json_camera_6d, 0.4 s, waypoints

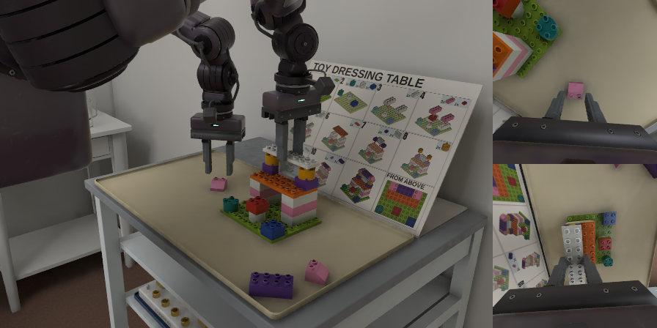R 85 -24 887, -1 93 36, -79 21 -57, 31. L -61 10 1017, 0 94 35, -98 -7 19, 37. Base. Camera 422, 0 -94 -35
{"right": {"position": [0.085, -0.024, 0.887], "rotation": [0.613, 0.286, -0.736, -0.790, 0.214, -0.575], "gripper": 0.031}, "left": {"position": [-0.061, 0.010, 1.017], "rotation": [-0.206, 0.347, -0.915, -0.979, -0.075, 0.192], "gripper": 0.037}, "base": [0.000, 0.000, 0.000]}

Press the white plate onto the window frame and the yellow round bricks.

{"right": {"position": [0.084, -0.018, 0.889], "rotation": [0.613, 0.283, -0.738, -0.790, 0.213, -0.574], "gripper": 0.000}, "left": {"position": [-0.061, 0.010, 1.017], "rotation": [-0.206, 0.346, -0.915, -0.979, -0.075, 0.192], "gripper": 0.037}, "base": [0.000, 0.000, 0.000]}
